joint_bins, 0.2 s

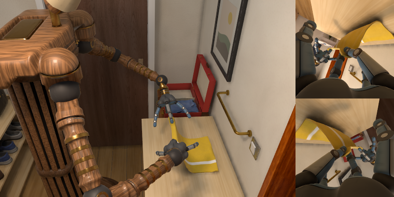R joints 74 55 -112 107 -90 43 107, 596 -110 248, 19 77 -61, -20 64 74, 0, tips 0 -5 181, 116 0 177, 0 12 182, -116 0 177. L joints 74 58 -111 106 -84 44 101, 599 134 252, 17 -77 -62, 22 64 -74, 0, tips 0 8 181, 115 0 177, 1 -8 183, -115 0 177. Torso joints 548. Base. Camera 381 -1128 1341, 4 81 -58, 100 -5 -1

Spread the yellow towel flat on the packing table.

132 126 121 127 131 129 124 0 128 128 128 128 128 128 128 128 128 128 128 128 130 127 122 127 130 130 127 0 128 128 128 128 128 128 128 128 128 128 128 128 128 128 128 128
